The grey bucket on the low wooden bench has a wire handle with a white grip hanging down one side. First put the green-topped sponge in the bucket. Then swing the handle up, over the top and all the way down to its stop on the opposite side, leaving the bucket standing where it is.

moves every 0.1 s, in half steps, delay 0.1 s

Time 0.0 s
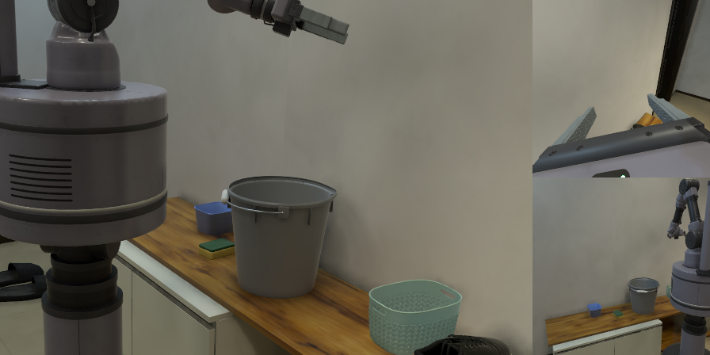C514 R541512599594529484489482402110e442423592

hold
R500504500
R500516500e500518500
R500534500e499534498
R500546500e503544501
R500550500e508546505
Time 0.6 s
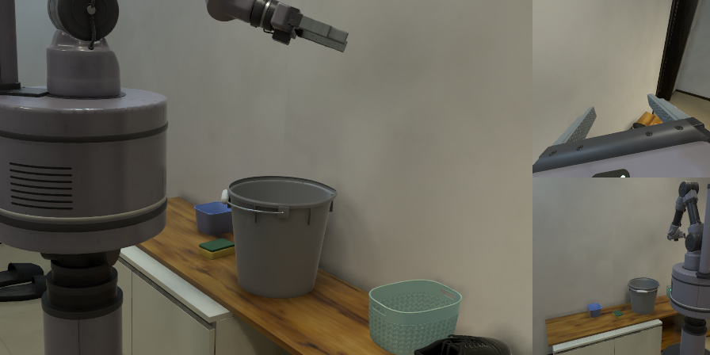C514 R541519599594529484489482402110e443429593

R500548500e507544503
R500542500e503542501
R500538500e499540498
R500540500e499540498
R500538500e496540498
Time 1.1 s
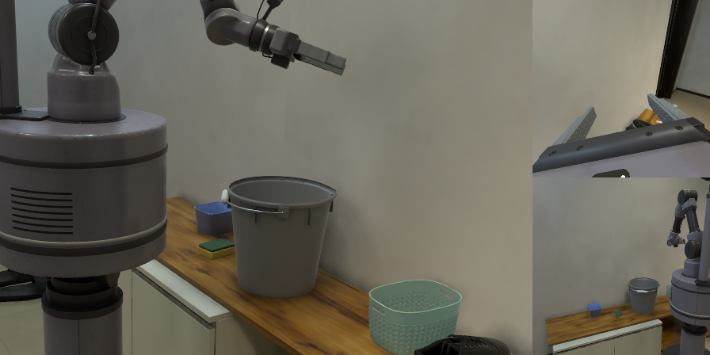C514 R541531599594529483489482402110e444441593

R500528500e488534493
R500512500e490518495
hold
hold
hold
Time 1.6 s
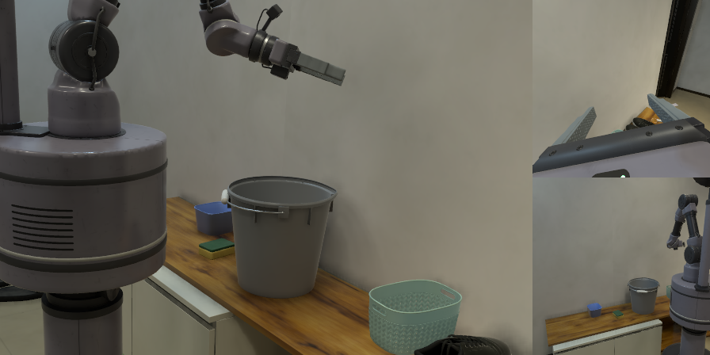C514 R541535599594529483489482402110e442445592

hold
R485512522499498506500
R471524547498496511500
R458534571495494515500
R449542583493494519497
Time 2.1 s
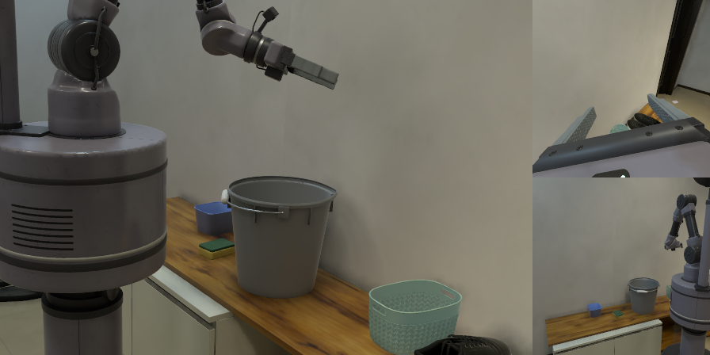C514 R535539608593535485492479403110e441446596

R447546590494492520500
R445548591494490520500
R445546591494490520500
R445546591495490522500
R445546591495490522500
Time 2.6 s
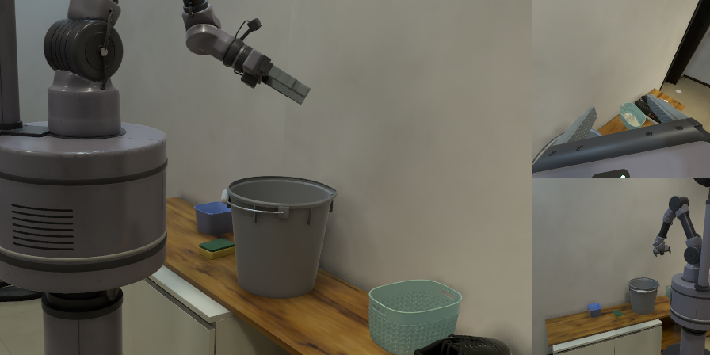C514 R521551633586550489503473404107e437448609

R444546589497488521497
R443546592497488521500
R443546592497488521500
R443546592497486521500
R444544589497486521500
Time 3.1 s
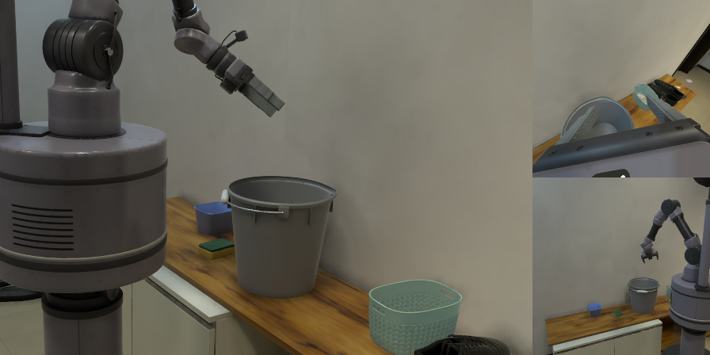C514 R506564658576564495518471406104e434454621

R444544589499486520500
R443546592499486520497
R443544592499486520500
R443544592499486520500
R443546592500484519500
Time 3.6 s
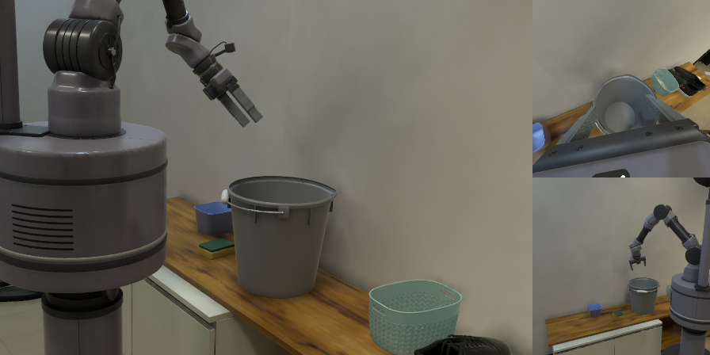C514 R490576682565576501533473410101e430462633

R444550589500484519500
R446556586500484519500
R448564582500484519497
R454574576502484518500
R457582569504484517500
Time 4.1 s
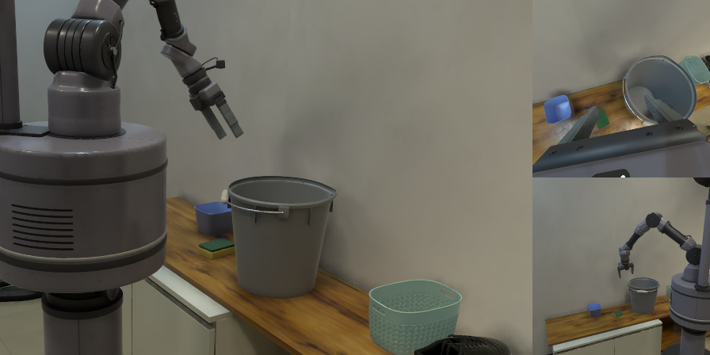C514 R476592705551586508549479416098e428476646

R462590558504484517500
R470598549504484517500
R476604537504486517500
R484608527504486514496
R489610517505488511500
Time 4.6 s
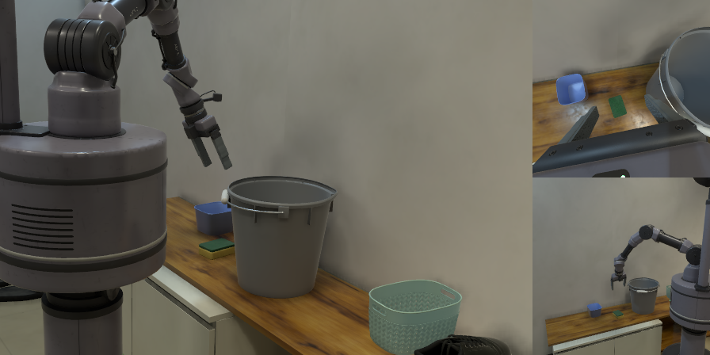C514 R469619717537592514562487422098e431497656

R495612508505490511500
R501612502504490509500
R505610497504492507500
R509610492
R511606488504498502500
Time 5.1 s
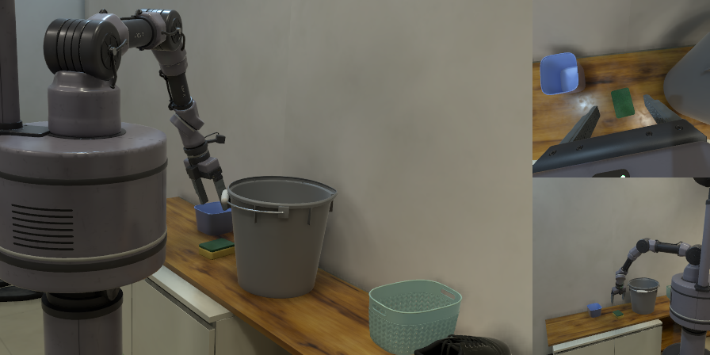C514 R469649717530594518567493426094e435522659

R512586490503498501500
R510562493502498499497
R507534496502498499497
R503512498503500501497
R502502499
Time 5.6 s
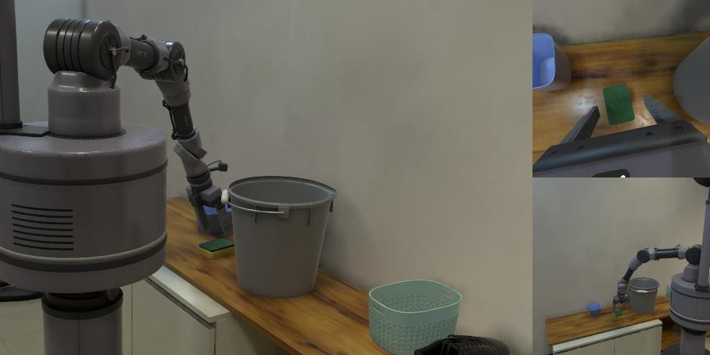C514 R471663715529594520568494427091e437535658

hold
hold
hold
R499518506498498501500
R498538511
R499550513500498500500
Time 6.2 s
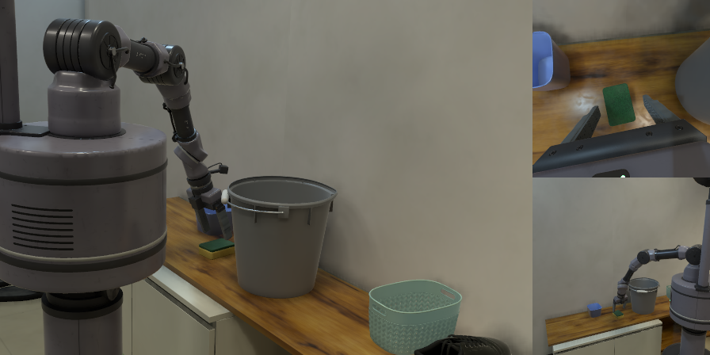C514 R470667716529594519569494427091e436540657

R503554512
R505548508
R505536504
R504518502
hold
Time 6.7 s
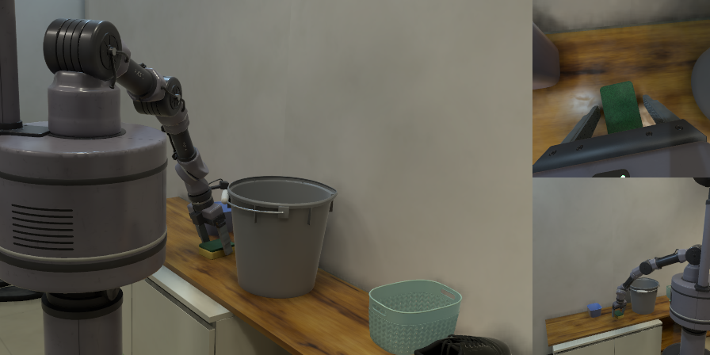C514 R471678718528594519569494428091e435556652

hold
R498500501500500500460
R500500500500500500460
R500500500500500500460
hold
hold
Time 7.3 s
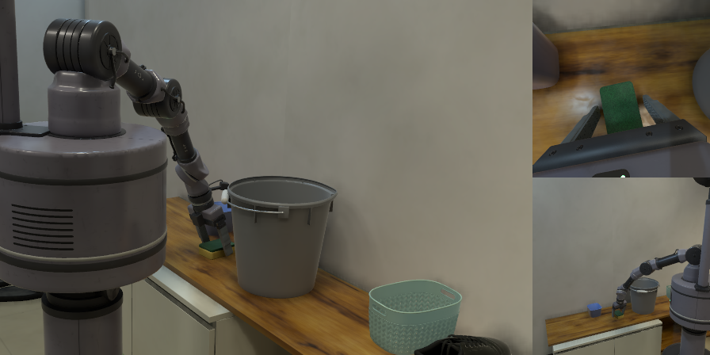C514 R471678718529594519569494428091e435556652

hold
hold
R500500500500500500460
R500500500500500500479
hold
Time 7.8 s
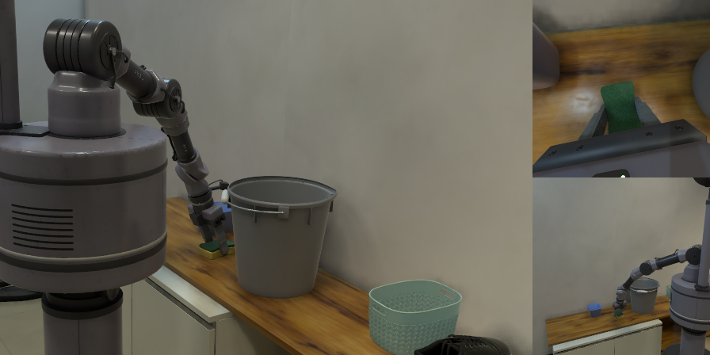C514 R471678718529594519569494428054e435556652

hold
hold
R500496500
R502474499497496499500
R502448499496494501500
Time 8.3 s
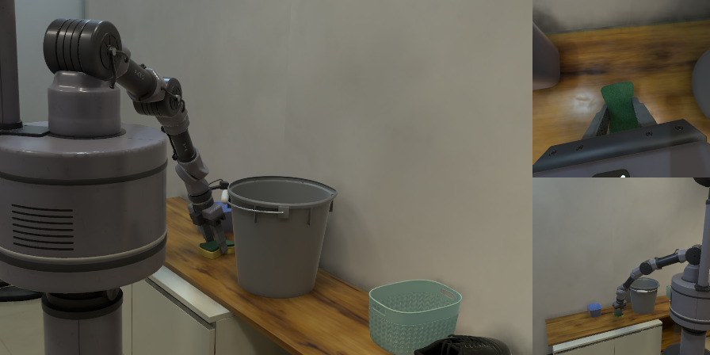C514 R471676718529594519570493429046e436553654

R504420495497496502500
R505402490495500503500
R508396487494504506500
R510396486496508505500
R510394486499512506500
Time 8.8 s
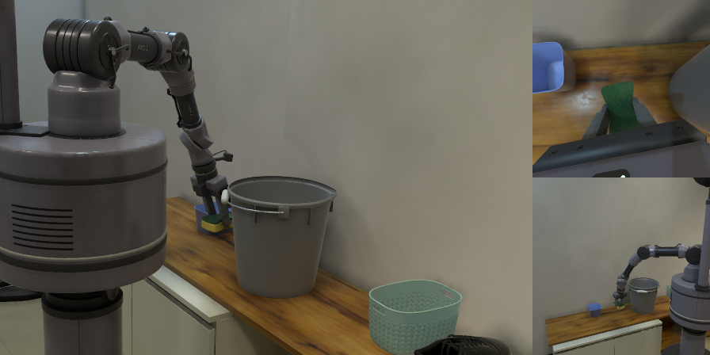C514 R473650716526595518570494429046e439523657

R510394486501514504500
R512396485501514504500
R513398484502516506500
R519400478502520506500
R528404470503522505500
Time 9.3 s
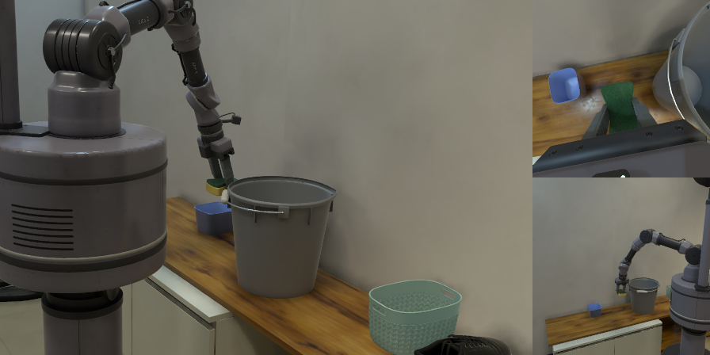C514 R477622712524595518559500419046e441496652

R539412460503524505500
R548424449504528507500
R556440439504528507500
R565456431502530506500
R571474425502530506500
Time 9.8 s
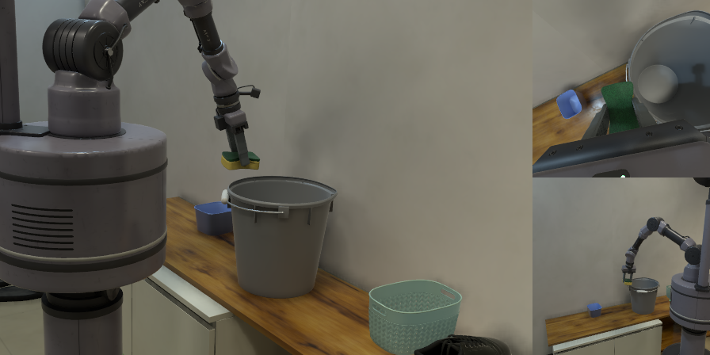C514 R490603697523596517537507407046e448479640

R571488422502530506500
R573500421503532505500
R574506423503532505500
R574510423503532505500
R571510425503532505500
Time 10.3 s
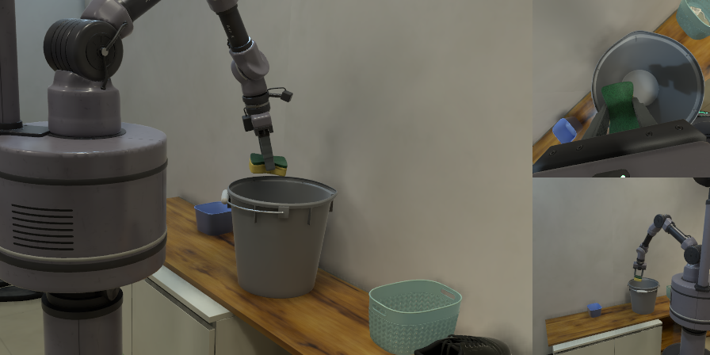C514 R510603676522597514508512401046e460476629

R558508438504528502500
R541506457503520501500
R522502479500510500500
R507500493
hold
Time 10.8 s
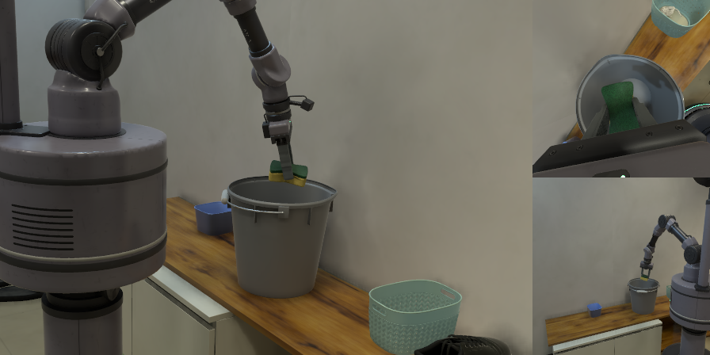C514 R519604666522597512492514401046e466477624

hold
R499524503
R498552504498500501500
R498576504497502502500
R495588503
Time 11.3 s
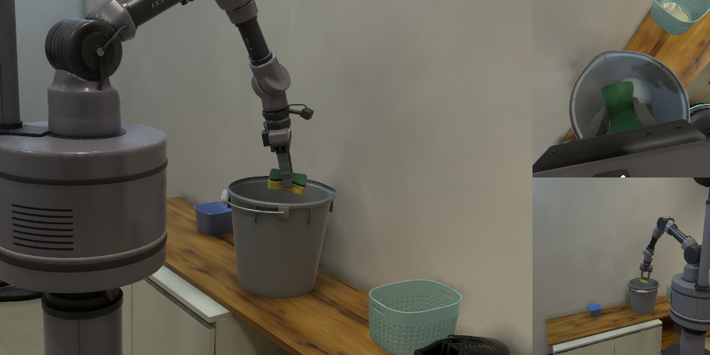C514 R518615666521597510491512401046e468485627

R495594503497500499500
R496596505497500499500
R498596504497500499500
R498594504497500499500
R496594505497500499500
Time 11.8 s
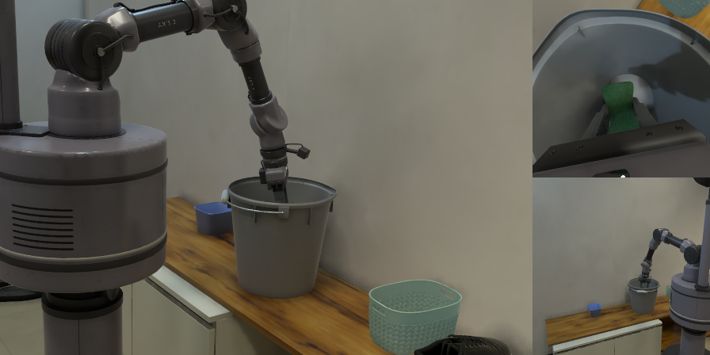C514 R517641667520598507491509401046e473507634

R496594505497500499500
R496594505498500501500
R498592504498500501500
R498588504497500499500
R498580504
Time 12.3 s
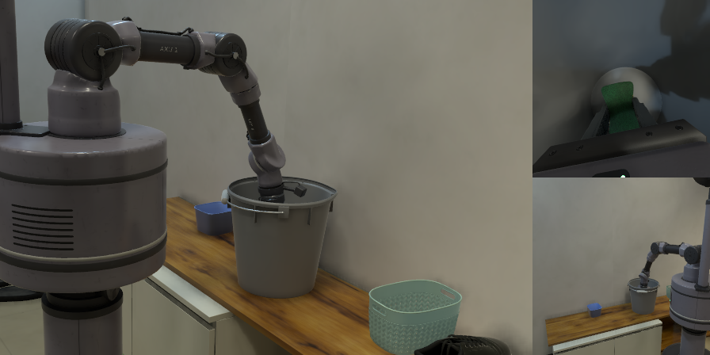C514 R516666669518598503491504401046e473532636

R498562504499500498500
R499542503500500500532
R500520500
R500506500
hold
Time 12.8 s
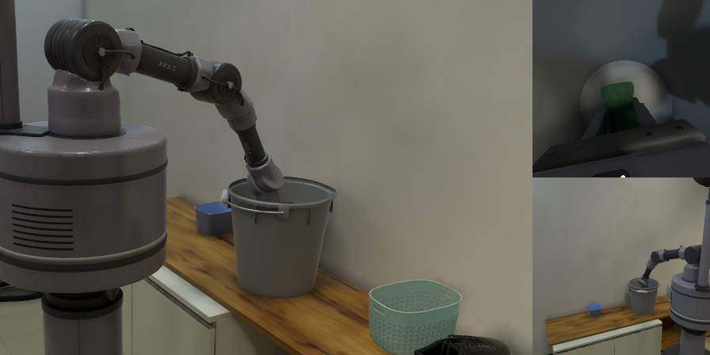C514 R516676669518598502491504401051e471544635

hold
hold
hold
hold
R500474500
R498444501499500498505
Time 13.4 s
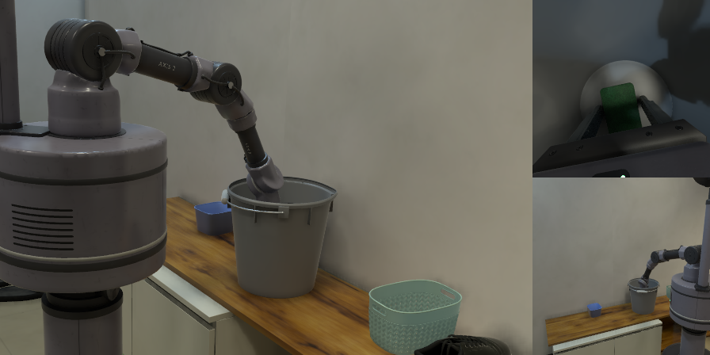C514 R516674669519598502491504401078e471541636

R493420500499498498500
R487406499499498498510
R485400495499498498500
R483398497497498499505
R484398498496498498500
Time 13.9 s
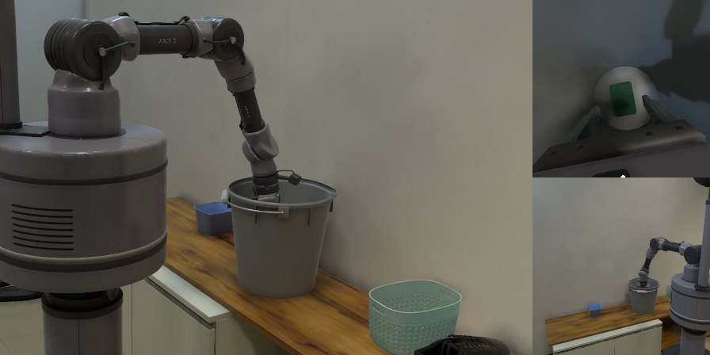C514 R513649669521598503493505400093e470513638

R483398497496498498506
R483398497497496499500
R483398497497496499505
R482400498496498498500
R475402498496498498504
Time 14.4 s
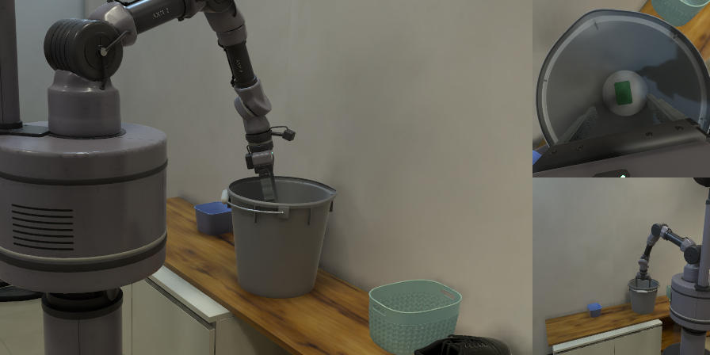C514 R508621668524597503496504400104e463488635

R460410497497496495500
R445422496497496495500
R424448497496498493500
R409476495496498493500
R404508496496496493500
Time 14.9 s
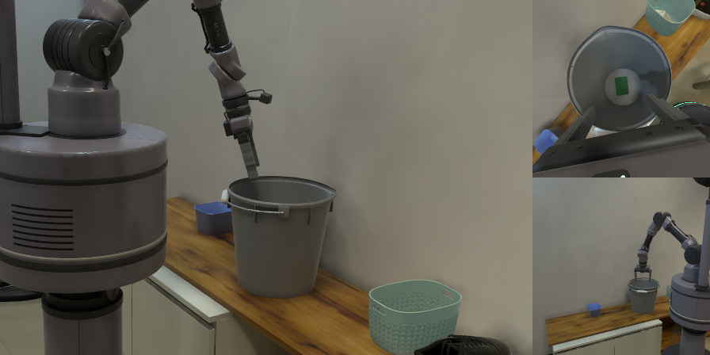C514 R491604668530595502500502400108e448470632

R409530495497498492500
R428536497498498497500
R450530497499498498500
R475518498
hold
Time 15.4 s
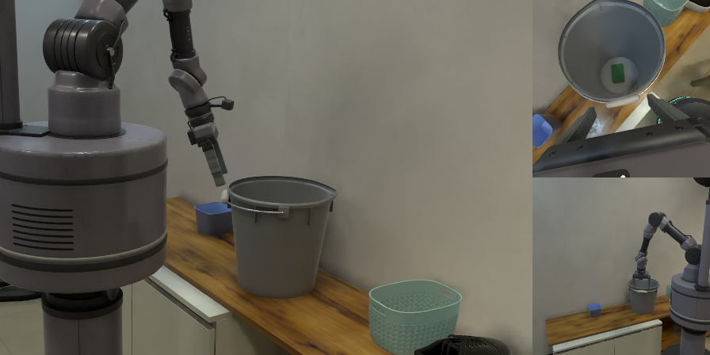C514 R474610668535594501501500400108e439473640

R499502498
hold
hold
R503512498
R508524497500498500500
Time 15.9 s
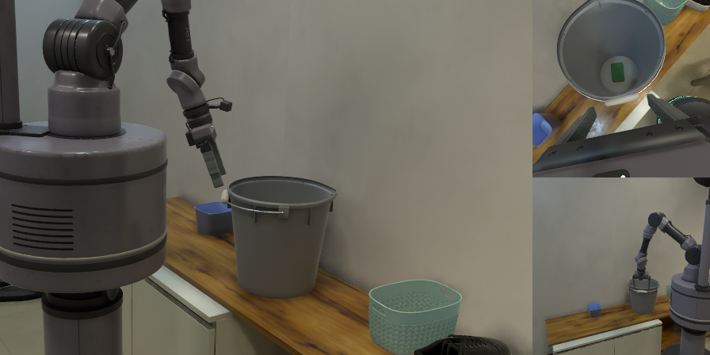C514 R475612667534594501502500400108e439474640

R513536498
R514540500
R512534500500500500500
R507524500
R504512502
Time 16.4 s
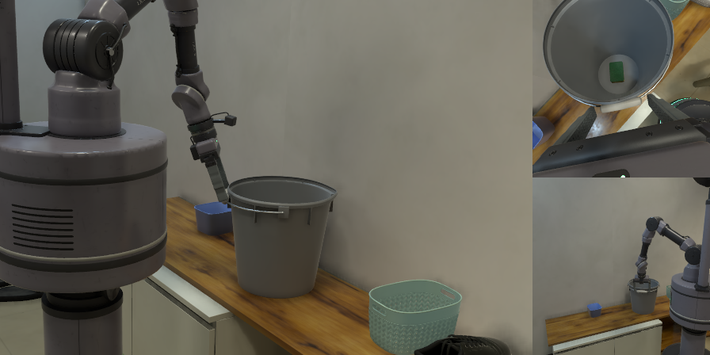C514 R478621667534594501502500400108e443481644

hold
R500500500
R500500500500500500478
hold
hold
